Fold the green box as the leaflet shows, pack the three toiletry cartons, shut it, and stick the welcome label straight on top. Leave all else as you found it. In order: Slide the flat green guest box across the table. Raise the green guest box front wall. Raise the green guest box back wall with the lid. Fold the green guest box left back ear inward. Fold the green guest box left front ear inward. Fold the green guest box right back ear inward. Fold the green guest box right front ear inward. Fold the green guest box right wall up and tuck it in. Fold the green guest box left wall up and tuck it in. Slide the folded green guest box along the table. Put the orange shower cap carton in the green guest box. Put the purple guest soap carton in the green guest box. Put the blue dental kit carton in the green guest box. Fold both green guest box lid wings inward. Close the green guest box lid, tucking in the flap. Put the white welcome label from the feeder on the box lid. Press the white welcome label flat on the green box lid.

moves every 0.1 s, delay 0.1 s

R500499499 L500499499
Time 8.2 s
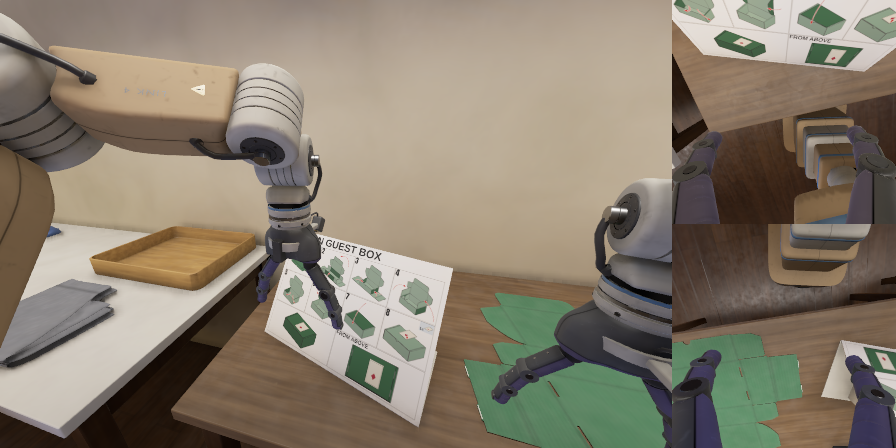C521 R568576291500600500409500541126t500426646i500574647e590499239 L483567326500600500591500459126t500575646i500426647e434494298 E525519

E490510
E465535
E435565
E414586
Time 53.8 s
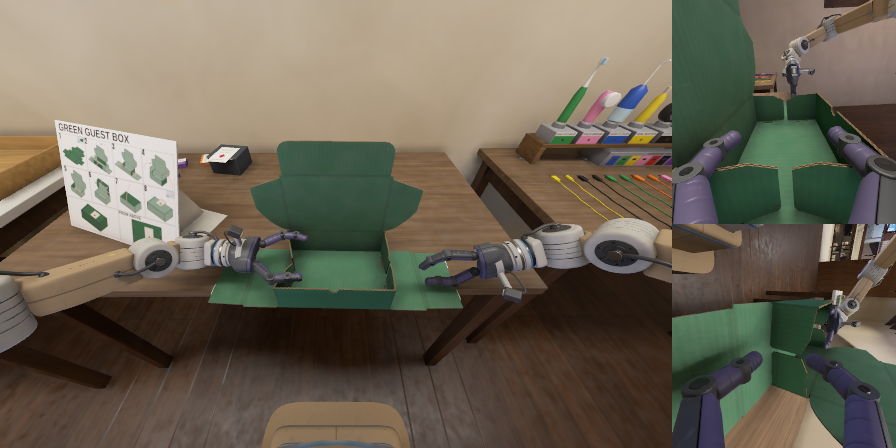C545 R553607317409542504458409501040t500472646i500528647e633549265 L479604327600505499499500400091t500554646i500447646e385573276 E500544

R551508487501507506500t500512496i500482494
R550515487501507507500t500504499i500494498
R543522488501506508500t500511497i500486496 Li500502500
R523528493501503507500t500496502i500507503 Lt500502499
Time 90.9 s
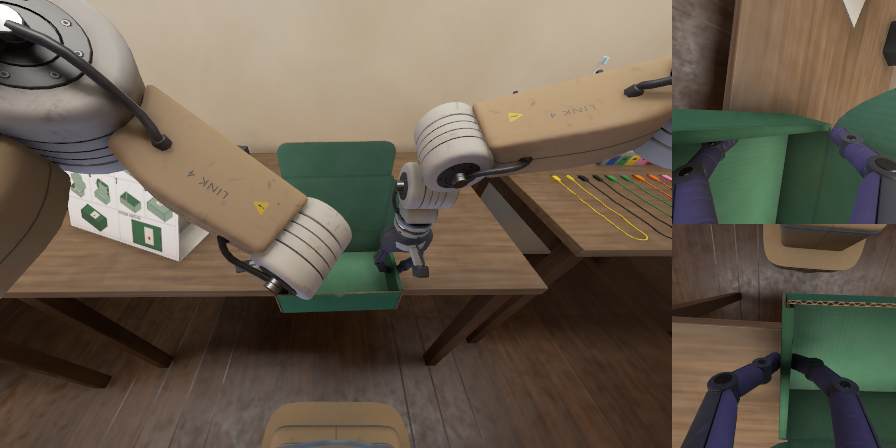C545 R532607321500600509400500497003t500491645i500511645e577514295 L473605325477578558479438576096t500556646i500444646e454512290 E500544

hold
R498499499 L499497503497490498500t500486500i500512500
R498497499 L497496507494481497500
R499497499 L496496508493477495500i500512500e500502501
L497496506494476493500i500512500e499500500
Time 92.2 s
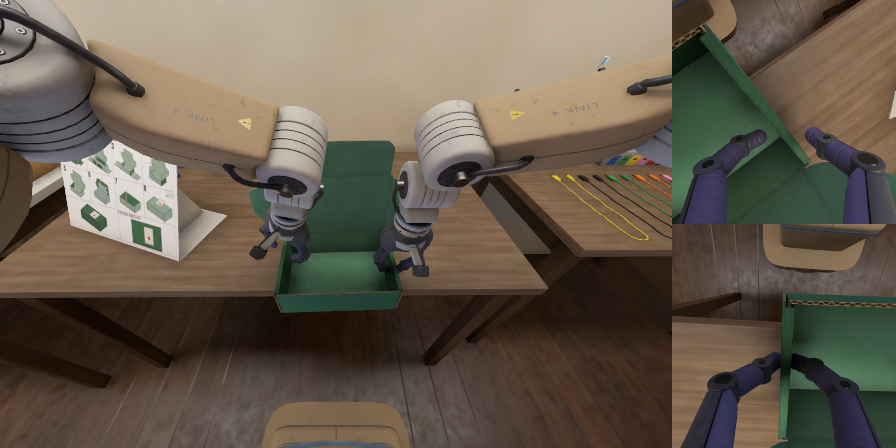C545 R532606320500600509400500497003t500491645i500511645e577513295 L470602329478595522414470541038t500529646i500474647e444511292 E500544

L497497501497478487500t500497499i500504499
L497497500496479487500t500488498i500512496
L497498501497481488500t500500502i500492503
L497502503498483489500
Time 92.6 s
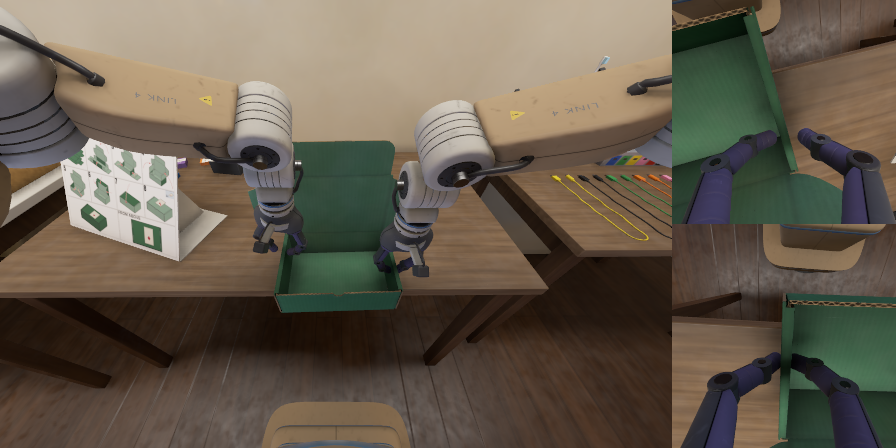C545 R532606320500600509400500497003t500491645i500511645e577513295 L470602330491599512401490512020t500521644i500485644e433513294 E500544

L499509507498490493500
L500513510499496498500
L501510507t500501500
hold
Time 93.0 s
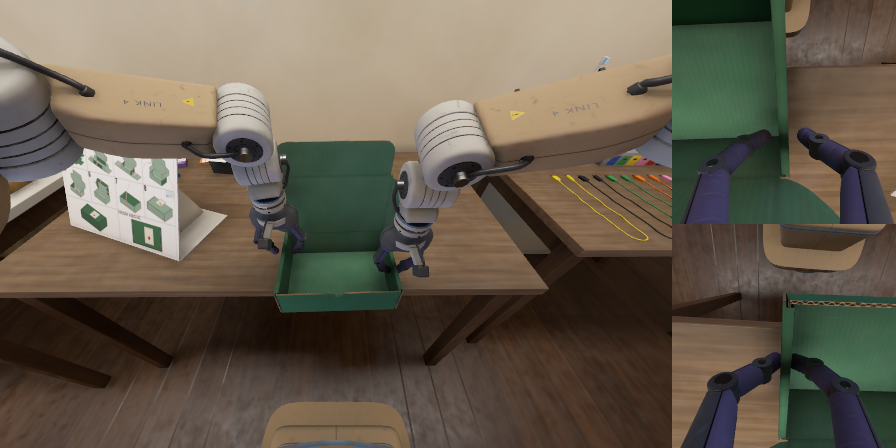C545 R532606320500600509400500497003t500491645i500511645e578513295 L470605333500600508400500496027t500522646i500479646e429518296 E500544

L500499499501501500500
hold
hold
hold
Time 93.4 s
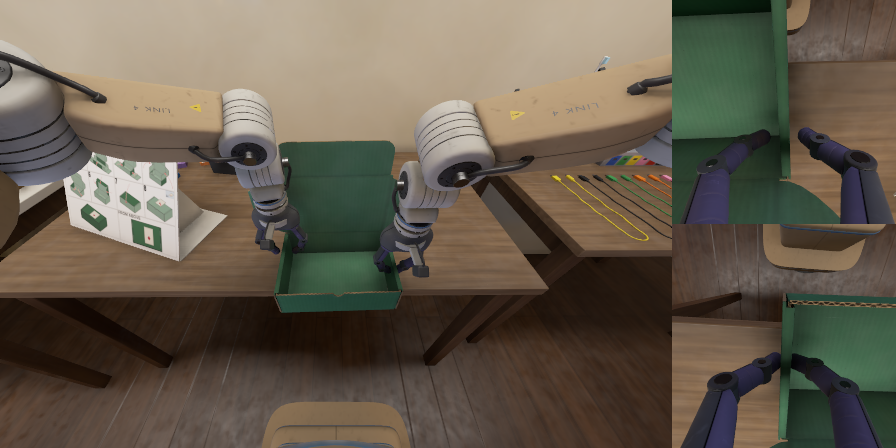C545 R532606320500600509400500497003t500491645i500511645e577513295 L470606333500600509400500497028t500523646i500478646e429518296 E500544

Rt500520489i500469481 Lt500495500i500504500
Rt500518491i500471484
Rt500516492i500473485 Lt500495500i500505500
Rt500515492i500475486 Lt500495500i500505500
Rt500515493i500476487 Lt500495500i500505500
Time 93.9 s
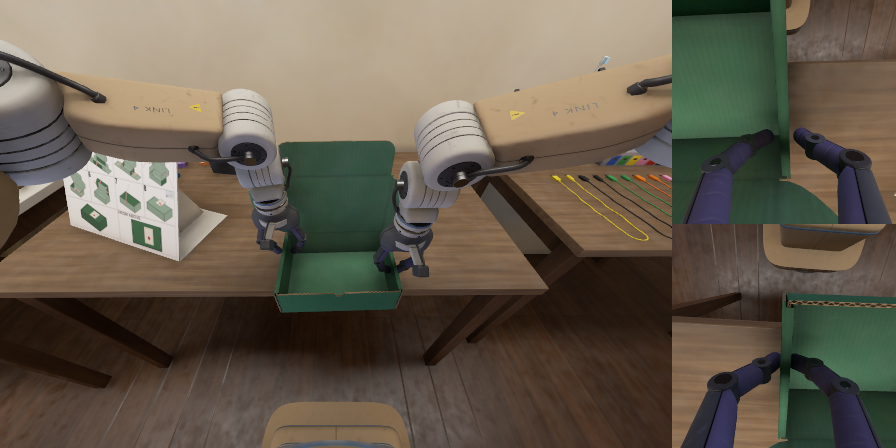C545 R532606320500600509400500497003t500491646i500511645e577513295 L470606333500600509400500497019t500517646i500482646e429518296 E500544

Ri500477488 Lt500495500i500505500
Rt500514493 Lt500495500i500505500
Ri500478488 Lt500495500i500505500
Lt500501500i500505500
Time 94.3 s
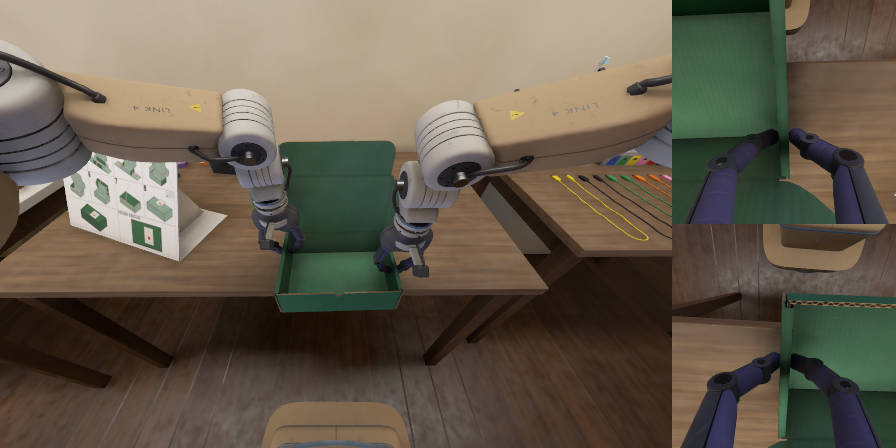C545 R532606320500600509400500497004t500490646i500511645e577513295 L470606333500600509400500497008t500512646i500488647e429518296 E500544

Rt500514494i500479489 Lt500497498i500505498
Lt500491496i500513494
Lt500484493i500519490
Lt500484493i500520490
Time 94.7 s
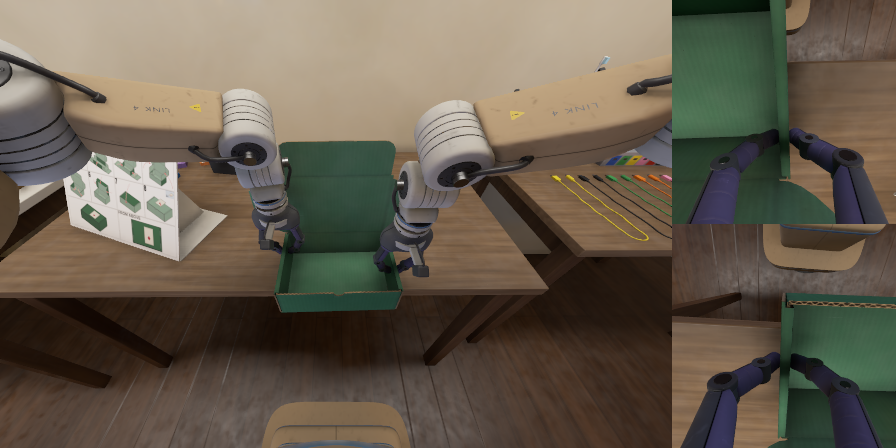C545 R532606320500600509400500497004t500490646i500511645e577513295 L470606333500600509400500497005t500511646i500490646e429518296 E500544

Li500521490
R500496499 L500496498
R500492499 L500492498i500521489
R500489498 L500489499
R500488498 L500488499
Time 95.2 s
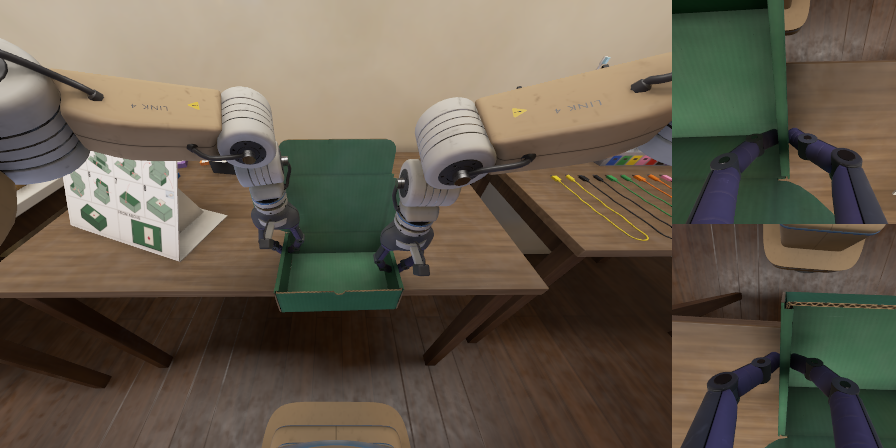C545 R532605320500600509400500497004t500490646i500511645e578513294 L470605333500600509400500496004t500510646i500490646e429518296 E500544

R500490499 L500490498
R500494499
hold
hold
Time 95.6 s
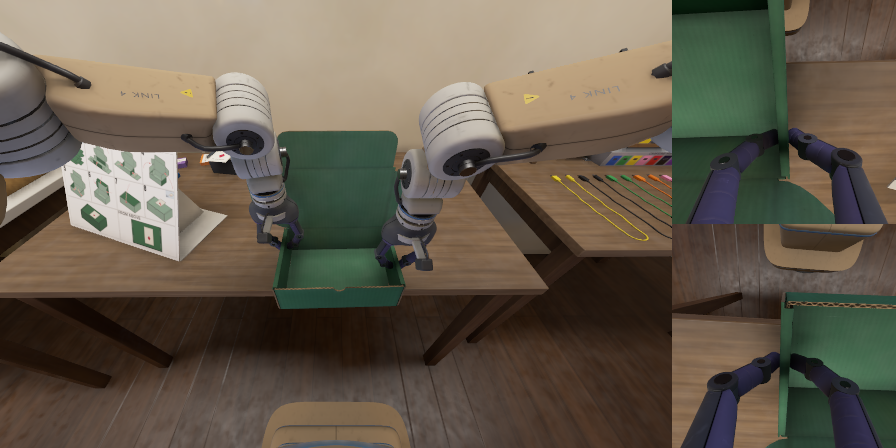C545 R532602320500600509400500497004t500490646i500511645e578511294 L470602333500600509400500497004t500510646i500490646e429516295 E500544

hold
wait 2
R499498499
hold
L500498499
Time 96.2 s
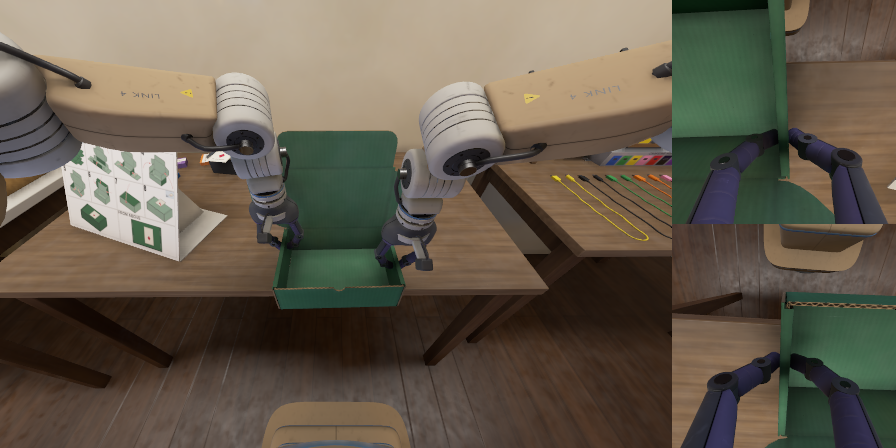C545 R532602320500600509400500497004t500490646i500511645e578511293 L470602333500600509400500497004t500510646i500490646e429516295 E500544

L500498499
hold
B502500500
B506501500
B513503500
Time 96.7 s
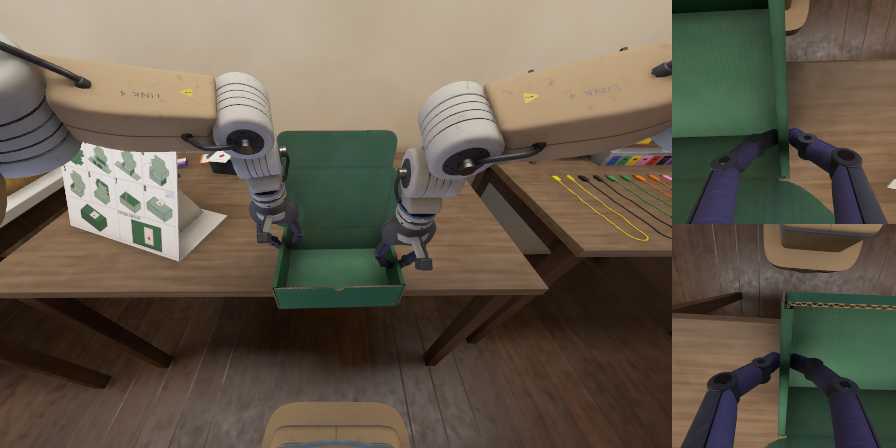C545 R532601320500600509400500497004t500490646i500511645e578511294 L470602334500600509400500497004t500510646i500490646e429516295 E500544

B521505500
B527507500
B532508500
B537508500
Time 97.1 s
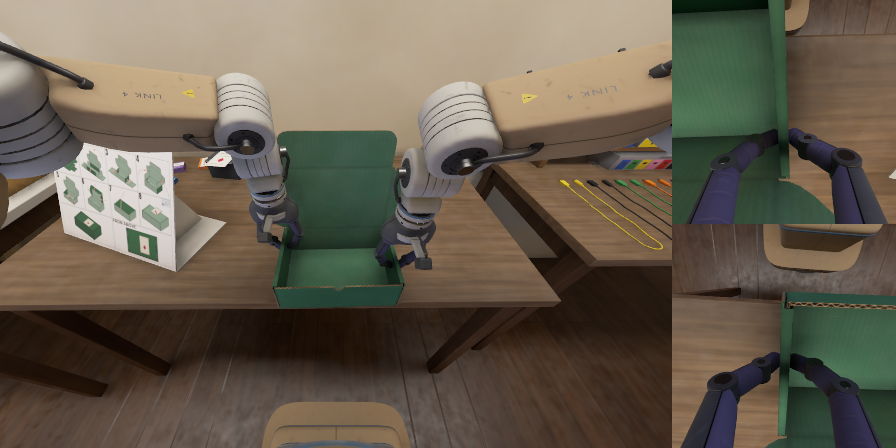C545 R532602320500600509400500497004t500490646i500511645e578511292 L470602334500600509400500496004t500510646i500490646e429516294 E500544

B541509500
B542510500
B543510500
B542509501
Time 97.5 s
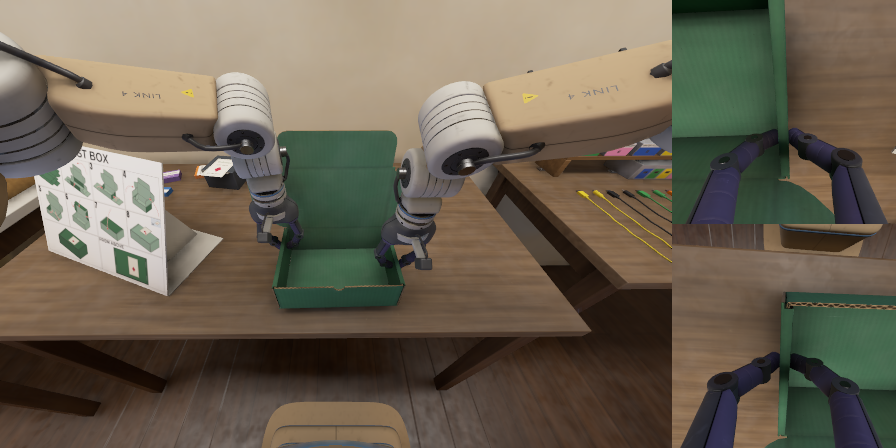C545 R532602320500600509400500497004t500490646i500511645e578511291 L470602333500600509400500497004t500510646i500490646e429516293 E500544

B541509501
Rt500514493i500480490 B537509500
B532507500
B527506500
